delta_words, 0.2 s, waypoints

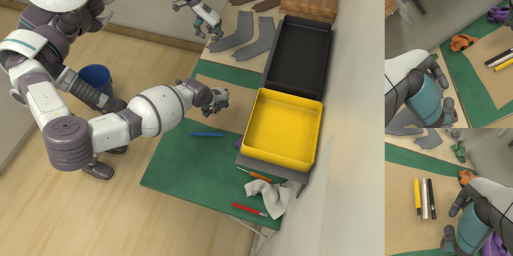R 80 1055 801, 1 100 0, 81 -1 59, 9, tips 24 37 133, 26 79 136, 9 54 93. L 60 961 1138, 0 100 -1, -94 1 33, 11, tips 24 -36 133, 26 -80 135, 9 -54 93. Base. Camera 1918, -1 83 56, 100 1 0

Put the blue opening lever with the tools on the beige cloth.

R left 4 down 1 near 12 ccw 7 open 1t500500501i500501499m500500499 L right 0 open 1t500500500i500500500m500500500 B500500500
